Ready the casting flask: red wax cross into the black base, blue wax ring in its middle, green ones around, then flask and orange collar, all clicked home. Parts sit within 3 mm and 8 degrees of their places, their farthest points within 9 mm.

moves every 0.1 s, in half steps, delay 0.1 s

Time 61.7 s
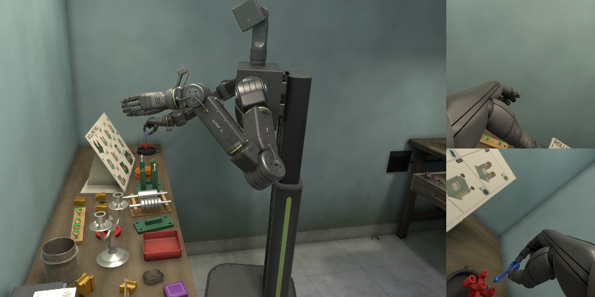C520 R406643715447582523417444509007t514525605i513552605m506536557r492535550l482534545e510586731 L438561527442531575579499562081t513510603i518411604m503411605r489410602l476412586e534602496

hold
hold
R501498498
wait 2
Rt499506499
hold
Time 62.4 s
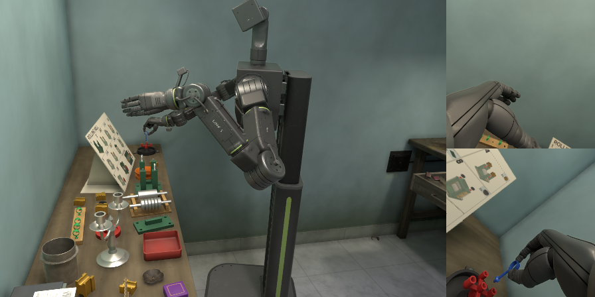C520 R406643714447582523417445509007t514525605i513552605m506536557r492535550l482534545e510586731 L438561527442531575579499562081t513510603i518411604m503411605r489410602l476412586e534602496

hold
R503504493501500498500
R504510486502500496500
R504516486502500494500
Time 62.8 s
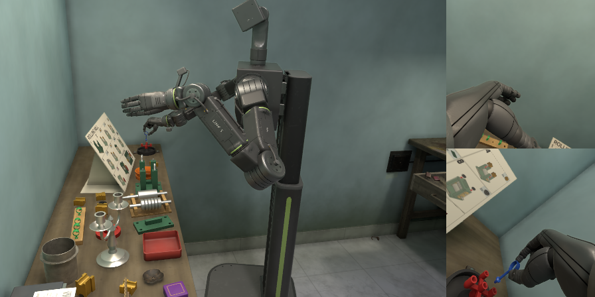C520 R406644714448582523417445508007t513525605i513552605m506536557r492535550l482534545e510587730 L438561527442531575579499562081t513510603i518411604m503411605r489410602l476412586e534602496

R502518490
R502518494
R503516499
hold
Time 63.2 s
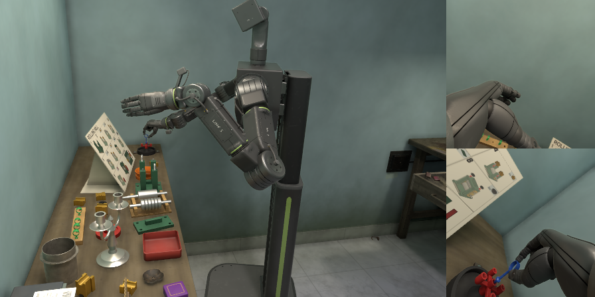C520 R406647712450583524416447508007t513525605i513552605m506536557r492535550l482534545e509588729 L438561527442531575579499562081t513510603i518411604m503411605r489410602l476412586e534602496

hold
hold
R500498500498500495500t500505499i500496499
R500496500494500489500t500502500i500499500
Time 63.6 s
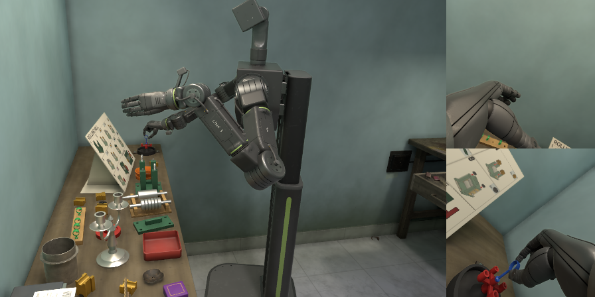C520 R406648712450583524416447508007t513525605i513552605m506536557r492535550l482534545e509589729 L438561527442531575579499562081t513510603i518411604m503411605r489410602l476412586e534602496

R502494501490498478500t500499500i500501500
R501492503486496470500t500499500i500501500
R499490502484496465500t500498500i500501500
R497490503484496465500t500497500i500502500
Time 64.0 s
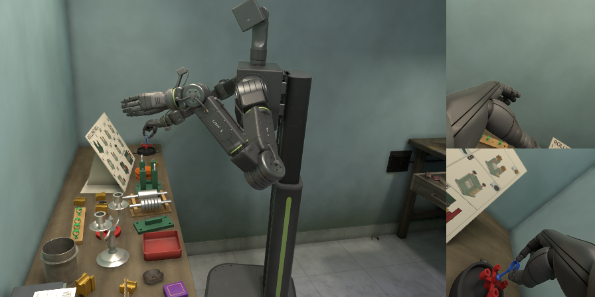C520 R406648712461591518409459510009t513524605i513554606m506536557r492535550l482534545e507585730 L438561527442531575579499562081t513510603i518411604m503411605r489410602l476412586e534602496

R497490501482496464500t500494500i500505500m500500501r500500501l500500501
R495490502482496464500i500505500m500500502r500499502
R495488502483496463500t500497499r500499503l500500502
R493488501484496465500t500500499i500502500m500500502l500500502e461462490
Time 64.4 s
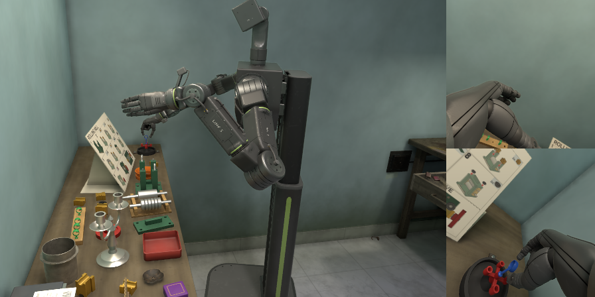C520 R406646712482598507402481511017t513518605i513559606m506536558r492534552l482534546e503579731 L438561527442531575579499562081t513510603i518411604m503411605r489410602l476412586e534602496

R496490500489496476500m500500503r500500502e471472492
Rr500500502l500500501
Rl500500501
Rm500500501
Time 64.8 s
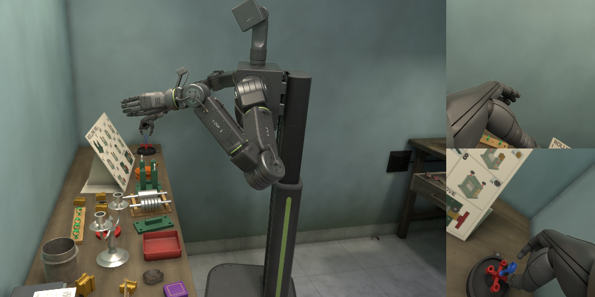C520 R405645712495600501401495509017t513519604i513560606m506536561r492534555l482534548e498574729 L438562527442531575579499562081t513510603i518411604m503411605r489410602l476412586e534602496

Rl501499502
hold
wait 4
Rt500505500i500494500
hold
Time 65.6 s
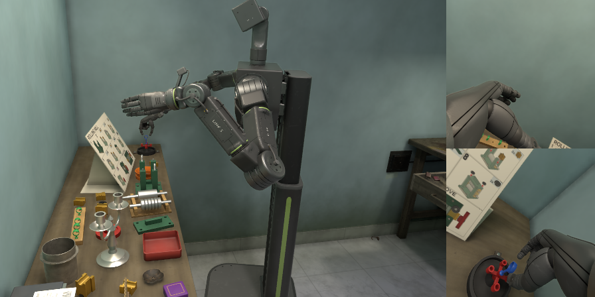C520 R405645712495600501401495510017t513519604i513560606m506536562r492534555l482533550e498574729 L438561527442531575579499562081t513510603i518411604m503411605r489410602l476412586e534602496

R502500501i500494500
Rt500504500i500493500
Ri501494500
Rt500504500i501493499
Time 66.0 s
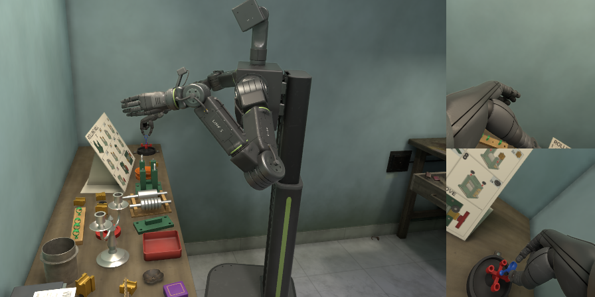C520 R405645712495600501401495510007t513525604i513551606m506536562r492534555l482533550e498574729 L438561527442531575579499562081t513510603i518411604m503411605r489410602l476412586e534602496

Rt500504500i501493499
Rt500504500
Rt499504500i500496500
Rt500504500i500501500
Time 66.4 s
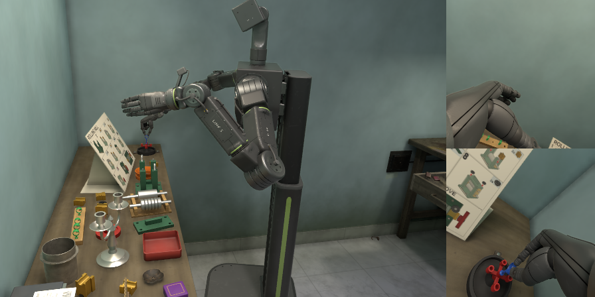C520 R405645712495600501401495510000t513529604i514545605m506536562r492534555l482533550e498574729 L438561527442531575579499562081t513510603i518411604m503411605r489410602l476412586e534602496

Rt500505500
Rt500502499i500497499
Rt500505498i501490497m500500499r500500499l500500499
Ri502489497m500500497r500500497l500500498
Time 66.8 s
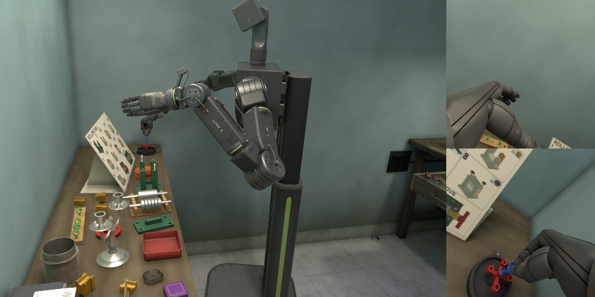C520 R405645712495600501401495510000t513532604i514545606m506536562r492534555l482533550e498574729 L438561527442531575579499562081t513510603i518411604m503411605r489410602l476412586e534602496

R502502501i501492497
R502506501t501506498i501494498m500500497l501500498
R503512499m500500497r500500498l501500498
R503516499r500500498
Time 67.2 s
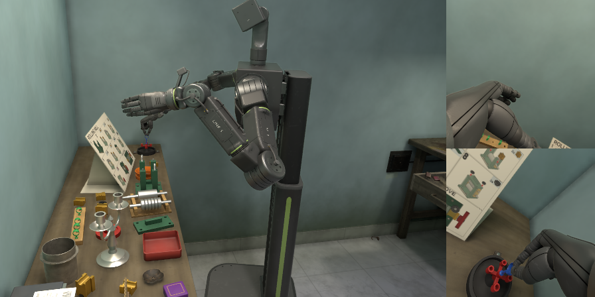C520 R405646712495600501401495510000t513532604i514542605m506536558r492534552l483533548e498574729 L438561527442531575579499562081t513510603i518411604m503411605r489410602l476412586e534602496

R502520501m500500498r500500498l500500498
R503524503m500501498r500501498
R503526503
hold
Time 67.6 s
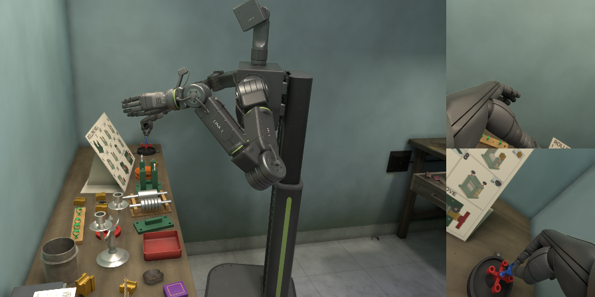C520 R405646712494600501401494509000t512533604i514543605m506537556r492534550l482533546e497574729 L438561526442531575579499562081t513510603i518411604m503411605r489410602l476412586e534602496

hold
hold
R502500501t501503499i501495498r499501500l500501500
R503476497499500497500t501496501i500504500m500499503r500500501l500500501
R504464480487500499500t501488501i499513500m500500505r500500503l500500503
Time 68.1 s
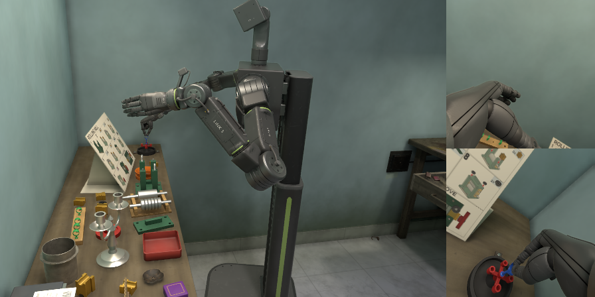C520 R405646712494600501401494510000t512533603i514544606m506537555r492535550l482533545e497575729 L438562526442531575579499562081t513510603i518411604m503411605r489410602l476412586e534602496

R509456458476500501500t500485501i498517500m500500505
R513450443467500501500i499513500m500500502
R513444438461500501500m499500502r500500502l500500501
R510438439454498500500l500500502
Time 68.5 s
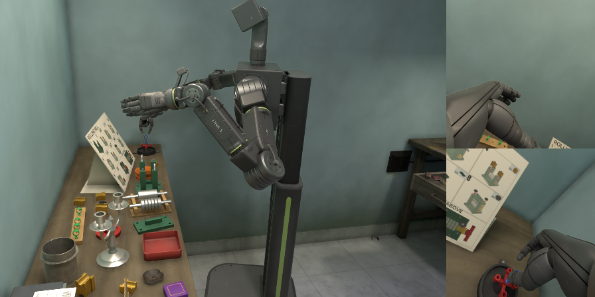C520 R406639706495599489401496510015t512520605i513558605m506537560r492535552l482533548e499572731 L438561527442531575579499562081t513510603i518411604m503411605r489410602l476412586e534602496

R507434442452498500500r500500502
R508432445452500500500m500500501
R509432443454500500500e512488507
R511438442454500500500r500499501e508488506
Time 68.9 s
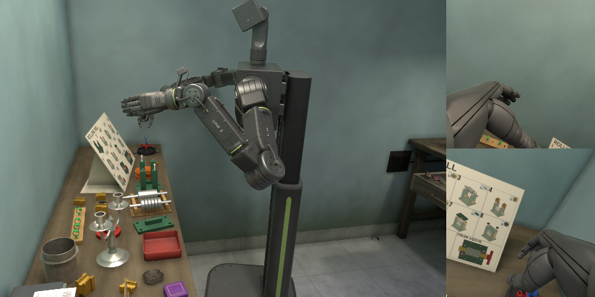C520 R407628694495593463401498511018t512518604i513560605m505537562r492534555l482533550e502570732 L438561527442531575579499562081t513510603i518411604m503411605r489410602l476412586e534602496

R510444439456498501500
R508464445467498501500
R508482456480500500500
R505494474491500501500
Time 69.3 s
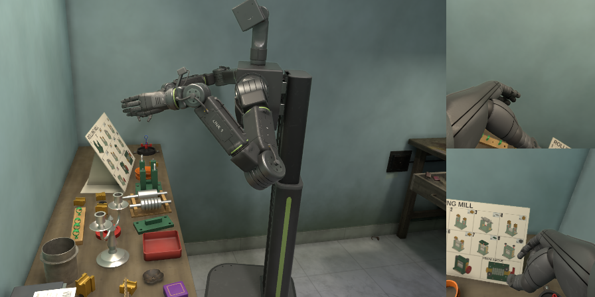C520 R409618682494579440401501510018t512518604i513560605m505537562r492534556l482533550e503569733 L438561527442531575579499562081t513510603i518411604m503411605r489410602l476412586e535602496

R504498486496500500500
hold
hold
hold
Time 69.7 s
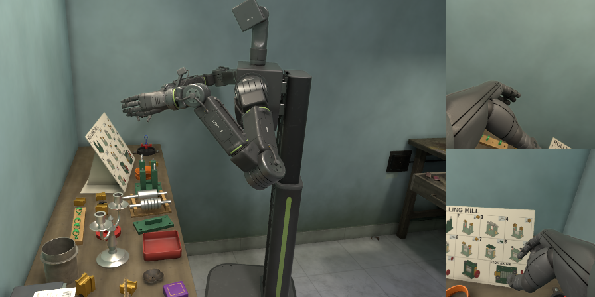C520 R409617680494578437401501510018t512518604i513560605m505537562r492534556l482533550e503569733 L438561527442531575579499562081t513510603i518411604m503411605r489410602l476412586e535602496

B500501501
B498508506
B494521516
B490536528
B487547536
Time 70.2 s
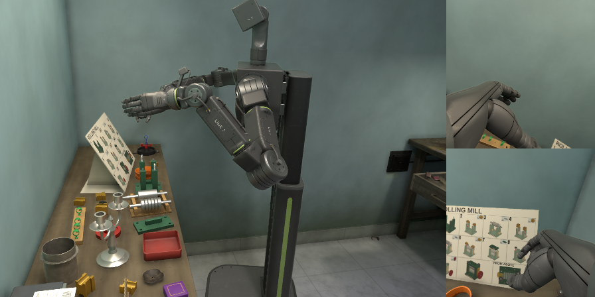C520 R408618671496577436400501507018t512518604i513560605m505537562r492534556l482533550e499569722 L441561520439532573577500564081t513510603i518411604m503411605r489410602l476412586e542602487

B485553541
B484553542
B485549539
B488540532
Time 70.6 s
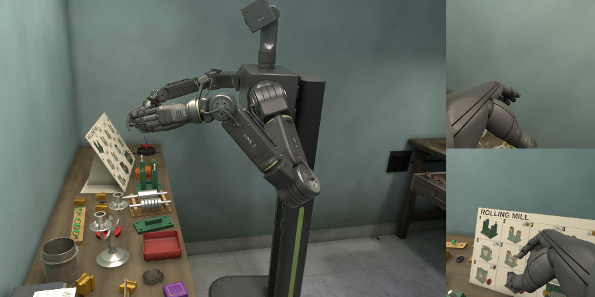C520 R407617633503578437400501496018t512518604i513560605m505537562r492534556l482533550e493569700 L457562485432531566570499572081t513510603i518411604m503411605r489410602l476412586e557602470

B492528522
B497514511
B502508507
B508515512
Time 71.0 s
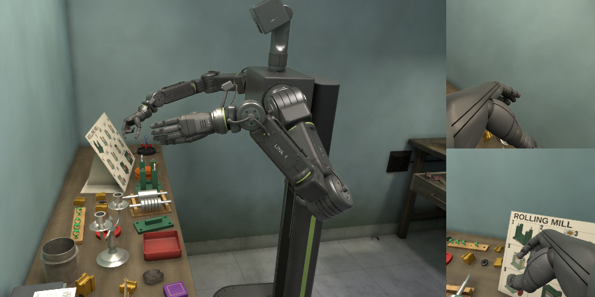C520 R409617610507578438401501490018t512518604i513560605m505537562r492534556l482533550e490569683 L469562466427531562564499577081t513510603i518411604m503411605r489410602l476412586e570601457

B514530523
B519543532
B522551538
R504496486 B523554540
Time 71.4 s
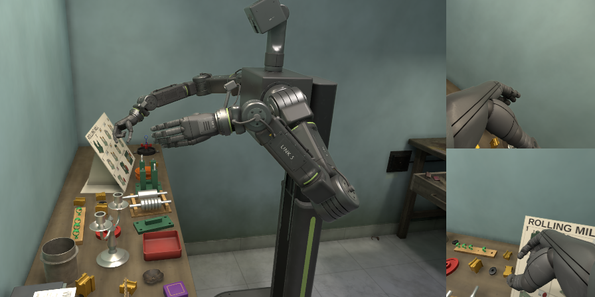C520 R403618592511577437401501483018t512518604i513560605m505537562r492534556l482533550e479569666 L472561452424531557559500580081t513510603i518411604m503411605r489410602l476412586e573602446

B522552539
B519546535
B515536528
B510523518
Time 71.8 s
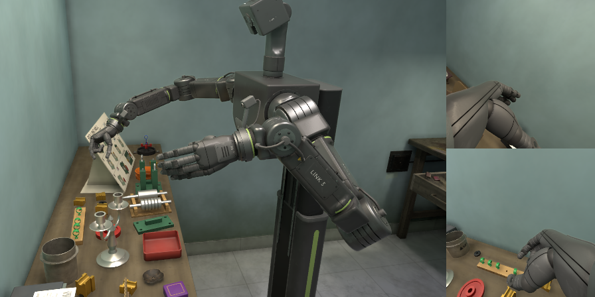C520 R396617547518578440404501472018t512518604i513561605m505537562r492534556l482533550e464569633 L481562416418531548550499587081t513510603i518411604m503411605r489410602l476412586e582602425

B504509508
hold
hold
hold
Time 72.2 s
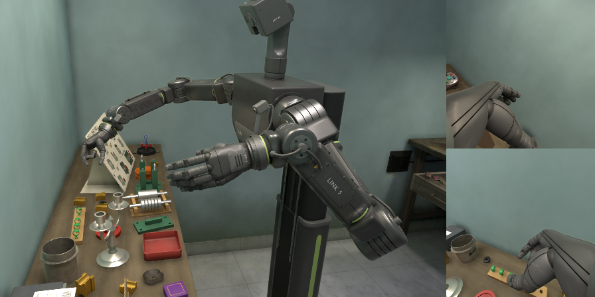C520 R396617537520578440405501469018t512518604i513560605m505537562r492534556l482533550e460569624 L485561409416531545547499588081t513510603i518411604m503411605r489410602l476412586e585602420

hold
hold
hold
hold
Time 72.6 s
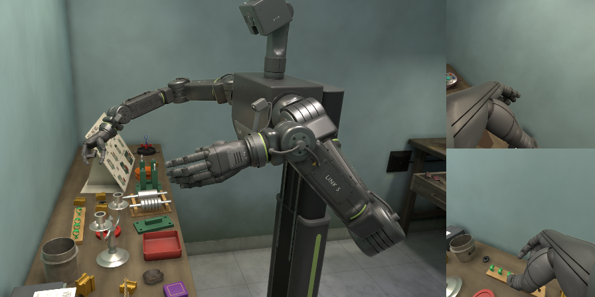C520 R396617537520578440405501469018t512518604i513561605m505537562r492534556l482533550e460569624 L484562409416531545547499588081t513510603i518411604m503411605r489410602l476412586e585602420

hold
hold
hold
hold
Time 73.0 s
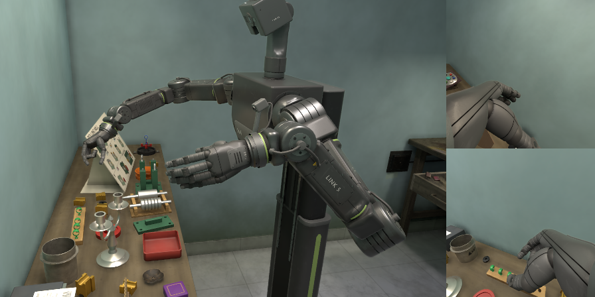C520 R396617537520578440405501469018t512518604i513561605m505537562r492534556l482533550e460569624 L484561409416531545547499588081t513510603i518411604m503411605r489410602l476412586e585602420

R500506494502500501500
R498516484504500500500
R492534468515500500500
R485548453526500500500
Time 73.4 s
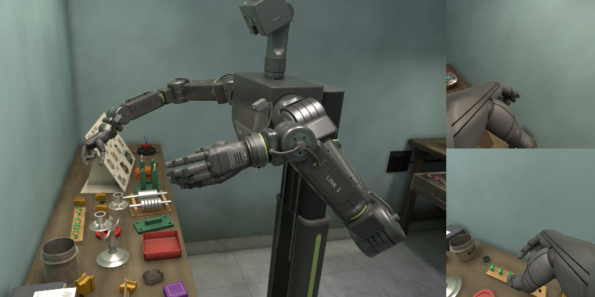C520 R395619536520578441405501469018t512518604i513561605m505537562r492534556l482533550e459570623 L484561409416531545547499588081t513510603i518411604m503411605r489410602l476412586e585602420

R482558440536500502500
R480564435540498502500
R480566433540498502500
R482566434542500503500
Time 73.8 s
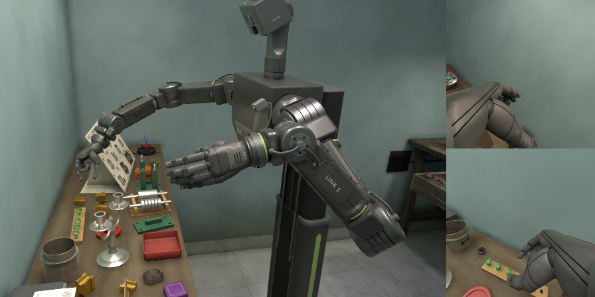C520 R392629527521588457405507469018t512518604i513561605m505537562r492534556l482533550e451572611 L484561409416531545547499588081t513510603i518411604m503411605r489410602l476412586e585602420

R481566436542500503500
R481568438540500502500
R484570441534500501500e479520379
R487570449525500502500e488524389
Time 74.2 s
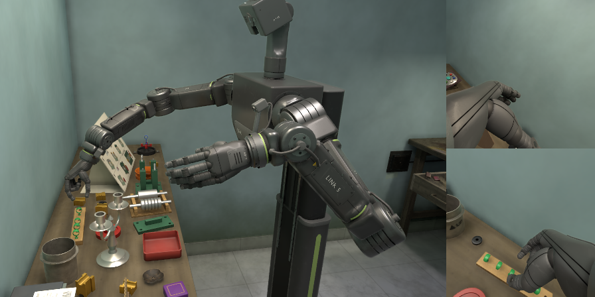C520 R388641516521596480405515471018t512518604i513561605m505537562r492534556l482533550e444576591 L484561409416531545547499588081t513510603i518411604m503411605r489410602l476412586e585602420

R492558466514500502500
R497542486
R500522500
R500510504
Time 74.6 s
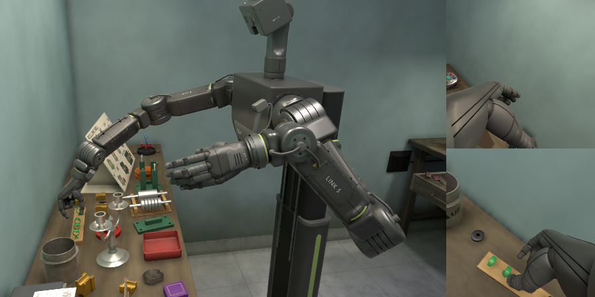C520 R386652509521597491406518473018t512518604i513561605m505537562r492534556l482533550e443580576 L484562408416531545547499588081t513510603i518411604m503411605r489410602l476412586e585602420

hold
hold
hold
hold
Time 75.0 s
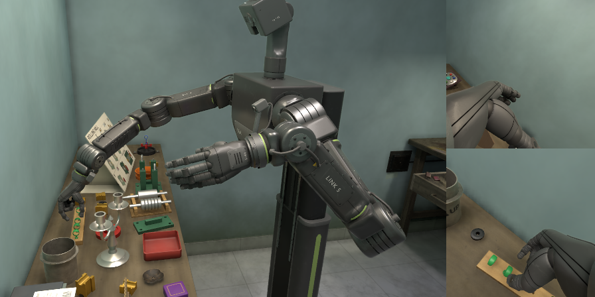C520 R386654509521597491405517473018t512518604i513561605m505537562r492534556l482533550e443580576 L484562409416531545547499588081t513510603i518411604m503411605r489410602l476412586e585602420

hold
hold
R500498504
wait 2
R503498503
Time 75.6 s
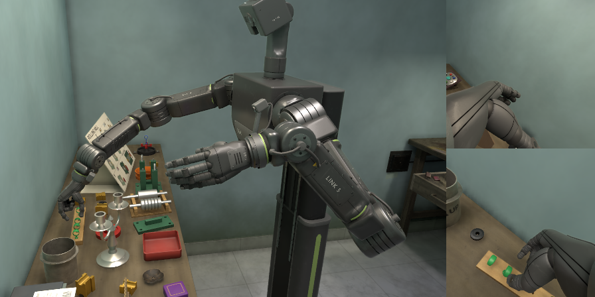C520 R386654510520597491405517473018t512518604i513561605m505537562r492534556l482533550e443580576 L484562409416531545547499588081t513510603i518411604m503411605r489410602l476412586e585602420

hold
hold
R502508501500498500500
R503520499500496500500
R506532500
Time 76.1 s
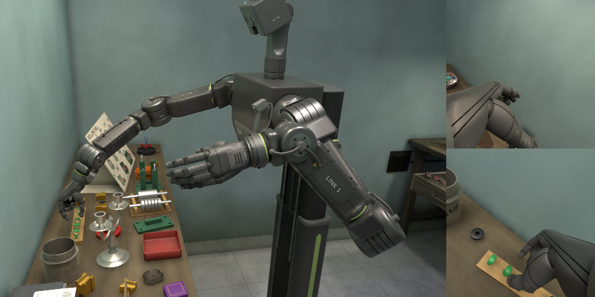C520 R386654510520597491405517473018t512518604i513561605m505537562r492534556l482533550e443580576 L484562409416531545547499588081t513510603i518411604m503411605r489410602l476412586e585602420

R507538503499496502500
R507534503
R505526504
R504514502
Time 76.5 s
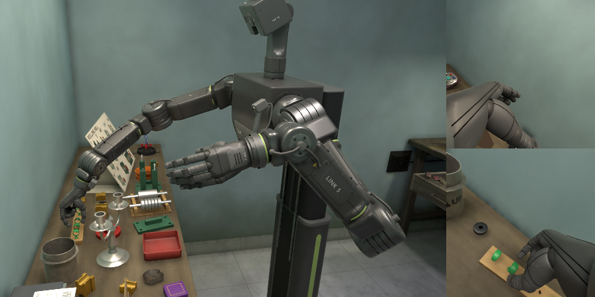C520 R387661510520598492406517470018t512518604i513561605m505537562r492534556l482533550e445585574 L484562409416531545547499588081t513510603i518411604m503411605r489410602l476412586e585602420

hold
hold
hold
Rt500503500i500497500
Rt500505500i500495500
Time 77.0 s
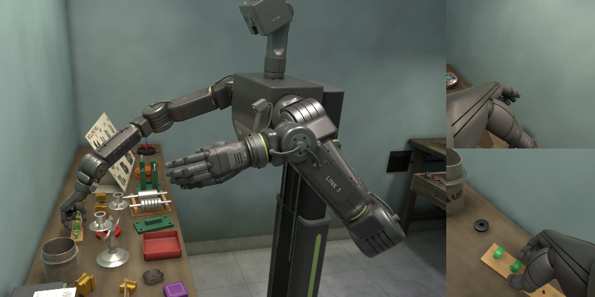C520 R387662510520598492406517470018t512518604i513560605m505537562r492534556l482533550e445585574 L484562409416531545547499588081t513510603i518411604m503411605r489410602l476412586e585602420

Rt500505500i500495500
Rt500505500i500495500
Rt500504500i500495500
Rt500504500i500494500
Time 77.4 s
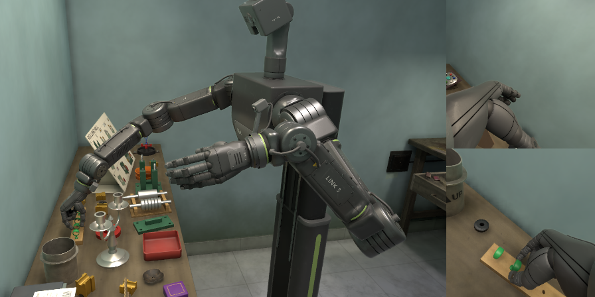C520 R387662510520598492406517470010t513524605i513555606m505537562r492534556l482533550e445585574 L484562409416531545547499588081t513510603i518411604m503411605r489410602l476412586e585602420

Rt500501499i500497499
Rt501505498i501494498m500500499r500500498l500500499
Ri501495498m500500497l500500498
Rt501507499i501495499r500500497
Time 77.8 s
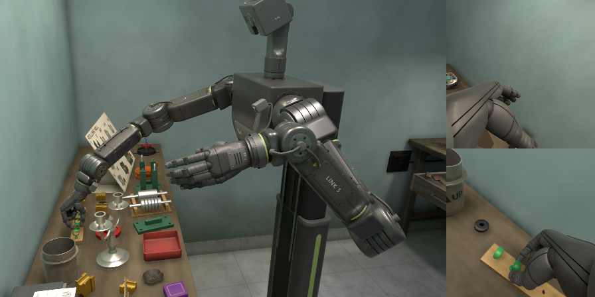C520 R387662510520598492406517470008t513524604i513552605m505537562r492534555l482533550e445585574 L484562409416531545547499588081t513510603i518411604m503411605r489410602l476412586e585602420

Rt500507499m500500497l501500498
Rm500500497r500500498l501500498
Rt500506499r500501498
hold
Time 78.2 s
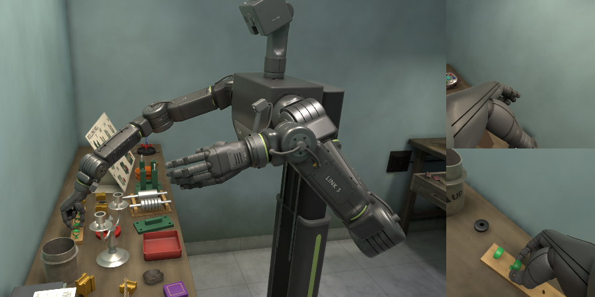C520 R387662510520598492406517470008t512525604i513553606m505537558r492533552l482533547e445585574 L484562409416531545547499588081t513510603i518411604m503411605r489410602l476412586e585602420

R503498503
R503490503i500493498l500501499
R501482503
R501468503
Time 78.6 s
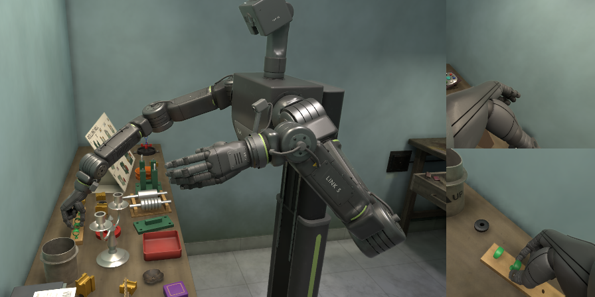C520 R387661510520598492406517470008t512525605i513553606m505537557r492534551l482534546e445585574 L484562409416531545547499588081t513510603i518411604m503411605r489410602l476412586e585602420

R502454505498502499500
R504436517489508500500e491466546
R507424529478514500500
R510422543470520500500
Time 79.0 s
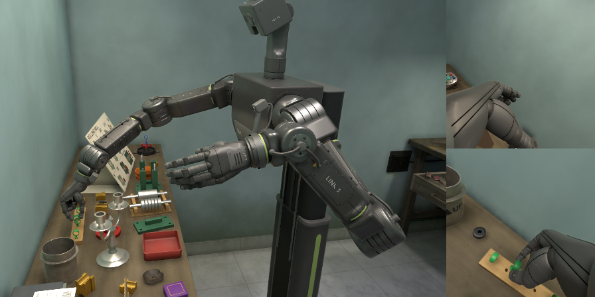C520 R387653511520597488405516472008t512525605i513553606m505537557r492534551l482534546e444581578 L484562408416531545547499588081t513510603i518411604m503411605r489410602l476412586e585602420

R512422553465524501500
R515426558462524502500
R518428562464526504500
R519430564463526506500
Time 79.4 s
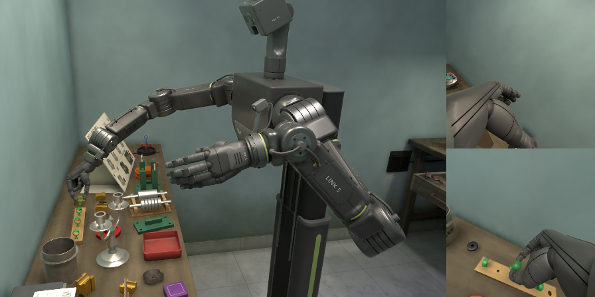C520 R389639519515593465402510483008t512525605i513553606m505537557r492534551l482534546e446576596 L484561409416531545547499588081t513510603i518411604m503411605r489410602l476412586e585602420

R519432564463524506500
R519434564464524509500
R518438562466522508500
R514448549475516507500
